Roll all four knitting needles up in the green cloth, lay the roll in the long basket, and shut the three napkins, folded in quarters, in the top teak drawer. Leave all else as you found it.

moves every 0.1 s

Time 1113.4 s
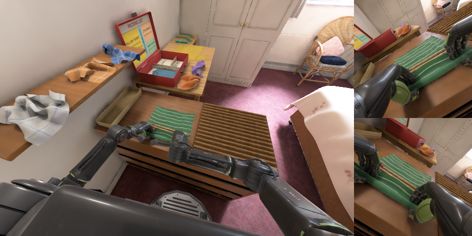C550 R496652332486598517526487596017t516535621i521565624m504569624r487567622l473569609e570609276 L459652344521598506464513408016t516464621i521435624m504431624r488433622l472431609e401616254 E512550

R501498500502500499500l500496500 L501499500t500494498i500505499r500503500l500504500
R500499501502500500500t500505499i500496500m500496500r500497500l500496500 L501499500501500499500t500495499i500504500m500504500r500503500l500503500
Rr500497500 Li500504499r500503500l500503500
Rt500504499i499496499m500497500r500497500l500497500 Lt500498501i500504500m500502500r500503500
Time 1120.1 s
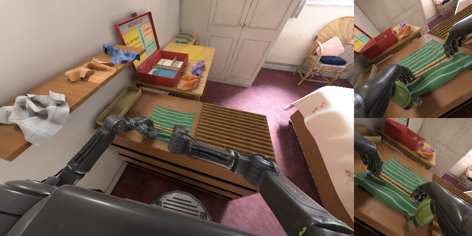C550 R496641332486598512526492596050t515514624i521579625m504579625r488580622l472581610e570606279 L459641344518598500464506407051t515487625i521419626m504422625r487421621l473419610e400613261 E512550

Lt500522499i495479499m502530462r502538464l506538480
Lt500518497i496484497m502521462r502528456l506538459
Lm501508474r501513467l502520460
Lr501502485l501502474
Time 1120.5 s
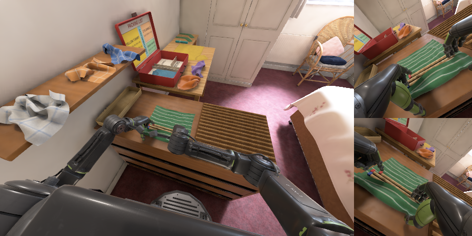C550 R496641332486598512526492596050t515514624i521579625m504579625r488580622l472581610e570606279 L459641344518598500464506407068t515509624i516396624m506456583r489459579l478462577e400613261 E512550

Lm500500495
Lr500500498
Ri500501500 Lr500499495l500500498
Rt500496501i499506501m500493497r500497499
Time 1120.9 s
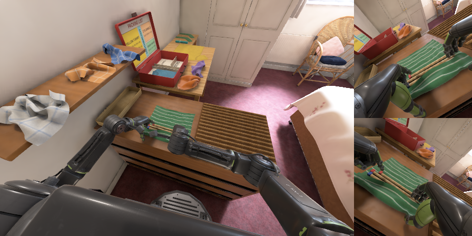C550 R496641332486598512526492596050t515514624i521579625m504579625r488580622l472581610e570606279 L459641344518598500464506407071t515512623i515394624m506456575r490460570l478461561e400613261 E512550

Rt500487501i497515501m500478486r500483492l501490499 Lr500500498
Rt500479500i495521499m501468467r501467475l505468488 Lr500500499
Rt500479498i495518498m502476460r502468458l507459466
Ri497511497m501488470r504481460l504473458
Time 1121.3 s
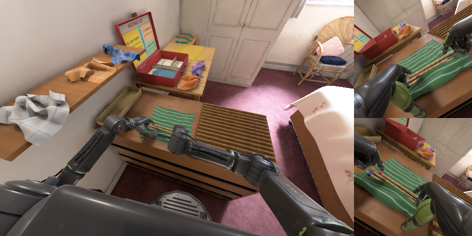C550 R496641332486598512526492596063t515496625i517599626m505549599r487551603l475556602e570606279 L459641344518598500464506407071t515512623i515394624m506456575r490460566l478461560e400613261 E512550

Ri499504499m501497484l501492467
Rm500499493r500499492l500500486
Rr500500494l501500495
Rt501502501i500496501l501501497 Lt500498501i500501500
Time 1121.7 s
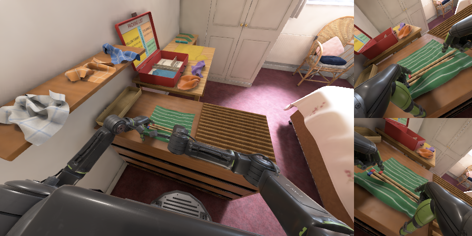C550 R496641332486598512526492596072t515488623i515606624m506543575r490540569l479538562e570606279 L459641344518598500464506407071t515512623i515394624m506456575r490460566l478461560e400613261 E512550

R500499500499500501500t500505501r500500498l500500498 Lt501495502i500505502
Rt500502501i500495502r500500499l500500499 Lt501494502
R501500500t500506501i500493501 L501500500t500492501i500509501
R501501500t500506500i500493500 L501501500t500494500
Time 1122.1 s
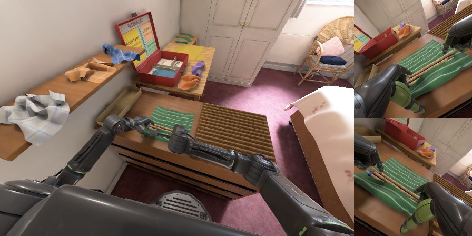C550 R496641332485598511526494596064t515492624i515598626m506543575r490540567l479539560e570606279 L459642344518598500464506407061t515505625i515401626m506456575r490460566l478461560e400613261 E512550

R501502500499500500500t500511500i500491498 L501501500499500500500t500491498i500509498
Ri500496499 L501501500t500497500i500503500m500500499
R501501500t500506497i500493493 L501501500t500490501i500510501m500500497r500500497l501500498
R501502500499500500500t500505495i500493491 L501501499499500501500t500496497i500507491m501500500r500500501l501500500
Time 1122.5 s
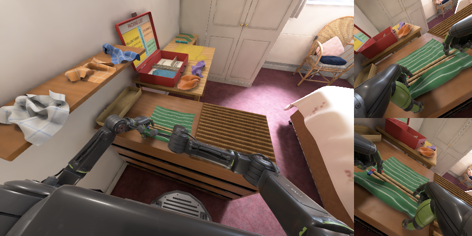C550 R496642333485598510526495596047t515504624i515588623m506543575r490540566l479539560e570606279 L460643344518598499464506407048t515497625i515411626m506456573r490460565l479461559e400614262 E512550

Rt500509489i500490485 L500501499t500492490i500511482m500500501r500500501
R501501499499500501500t501510485i500496491 L500501500t501491484i501505486l500500501
Rt501511488i501492494 L501501500t500495496i500499502r500500499
R501501499t500505494i501496498 L501501499499500500500t500500496i501503498r500501500
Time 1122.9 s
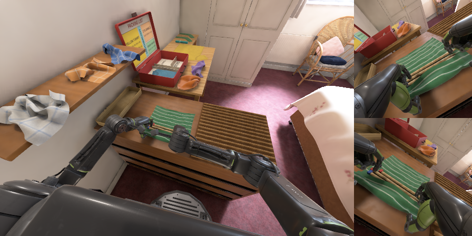C550 R497643333484598508526496596029t516516609i516578609m506543575r490540566l479539560e570606279 L460643345518598498464504407032t516485613i516420612m506456574r490460566l479461560e400614262 E512550

Rt500503498 L501500499t500497494i500503495r500500501
Ri500499499m500500499 Lt500497493i501506494r500500501
Rt500503499i500496499m500500498r500500498l500501499 Li500502499
Ri500498500m501500500r499500500 Lt500497499i500503500
